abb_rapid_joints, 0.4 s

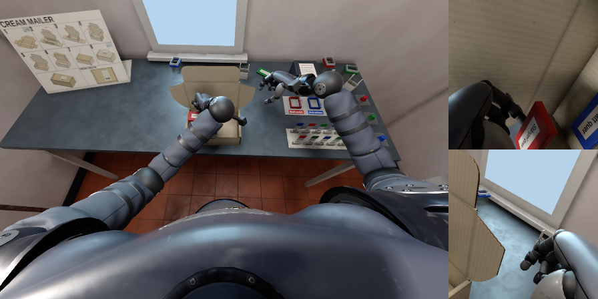R joints 15 43 -13 111 58 -56 16, 547 -218 922, 15 42 -90, 94 22 26, 28, tips 16 17 124, 15 77 125, 6 44 74, -10 40 66, -21 39 60. L joints 30 0 -52 98 -26 -105 20, 520 48 867, 10 57 -82, -99 15 -1, 27, tips 14 -16 124, 15 -71 126, 7 -45 64, -10 -43 57, -22 -42 52. Torso joints 696. Base. Camera 111 -8 1385, 42 -5 -90, -12 -99 0
T_ROB_R: MoveAbsJ [15.3,43.5,-13.1,111.4,57.8,-55.5,16.0], vmax, fine, tool0;
T_ROB_R: g_MoveTo 27.9;
T_ROB_R: Set_thumb [15.5,17.2,124.3];
T_ROB_R: Set_index [15.2,76.6,125.5];
T_ROB_R: Set_middle [6.2,43.6,74.2];
T_ROB_R: Set_ring [-9.8,40.1,66.3];
T_ROB_R: Set_little [-21.0,38.8,59.7];
T_ROB_L: MoveAbsJ [30.1,0.0,-51.8,98.2,-26.4,-104.5,19.9], vmax, fine, tool0;
T_ROB_L: g_MoveTo 26.6;
T_ROB_L: Set_thumb [13.8,-16.3,124.5];
T_ROB_L: Set_index [15.1,-70.9,125.7];
T_ROB_L: Set_middle [6.7,-45.0,63.6];
T_ROB_L: Set_ring [-10.0,-43.0,56.7];
T_ROB_L: Set_little [-22.0,-41.7,51.5];
Set_torso [695.7];
Set_base [0.0,0.0,0.0];

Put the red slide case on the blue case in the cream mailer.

T_ROB_R: MoveAbsJ [15.2,43.5,-13.0,111.4,57.9,-55.5,16.0], vmax, fine, tool0;
T_ROB_R: g_MoveTo 28.0;
T_ROB_R: Set_thumb [15.6,17.3,124.3];
T_ROB_R: Set_index [15.7,77.0,125.2];
T_ROB_R: Set_middle [6.2,43.6,73.5];
T_ROB_R: Set_ring [-9.8,40.1,66.0];
T_ROB_R: Set_little [-20.7,38.7,59.7];
T_ROB_L: MoveAbsJ [30.8,-1.0,-60.7,86.7,-24.2,-100.0,33.4], vmax, fine, tool0;
T_ROB_L: g_MoveTo 11.1;
T_ROB_L: Set_thumb [14.1,-27.3,122.5];
T_ROB_L: Set_index [16.0,-59.8,122.9];
T_ROB_L: Set_middle [6.7,-45.0,63.4];
T_ROB_L: Set_ring [-10.0,-43.3,56.1];
T_ROB_L: Set_little [-21.8,-41.7,51.8];
Set_base [-0.1,0.0,0.0];
